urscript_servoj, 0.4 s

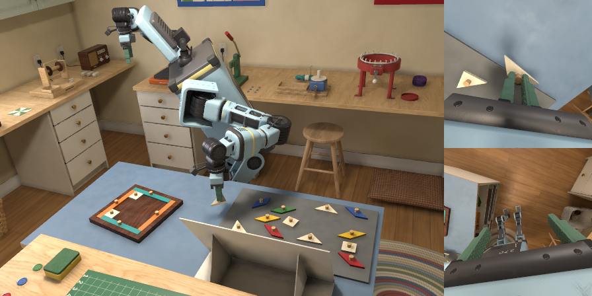R joints 156 38 -81 98 -52 115 -109, 390 -185 447, 0 0 -100, 0 -100 0, 110. L joints -48 24 82 132 -101 98 -31, 51 565 78, -1 -1 -100, -13 -99 1, 13. Torso joints 399. Base. Camera 110 1813 971, -6 -87 -48, -99 11 -8
servoj([2.7241, 0.6647, -1.4220, 1.7147, -0.9076, 2.0059, -1.8983]) # right
rq_move(0) # right
servoj([-0.8446, 0.4258, 1.4296, 2.2972, -1.7614, 1.7025, -0.5449]) # left
rq_move(224) # left
set_torso([0.399])
set_base([0.000, 0.000, 0.0000])

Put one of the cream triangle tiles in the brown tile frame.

servoj([-0.7655, 0.7422, 1.3256, 2.2657, -1.7679, 1.7108, -0.2634]) # left
rq_move(254) # left
